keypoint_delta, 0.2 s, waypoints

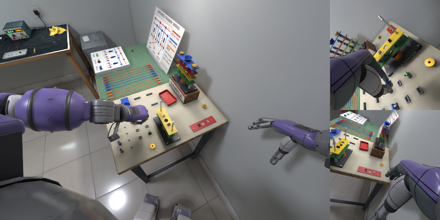R 322 405 154, -17 99 -3, -16 0 99, 96, tips 15 -12 123, 21 106 124, 4 106 125, -13 107 122. L -113 514 298, -11 97 24, -91 0 -42, 2, tips 15 -34 124, 16 -57 126, 7 -44 68, -10 -41 59. Base. Camera 606, 0 82 58, 100 0 0

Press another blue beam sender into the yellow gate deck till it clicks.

R499500500501501500503500500t500500500i500500500r500500500 L543461508504499501495500497t502484495i503516494m500500498r500499498 B500500500
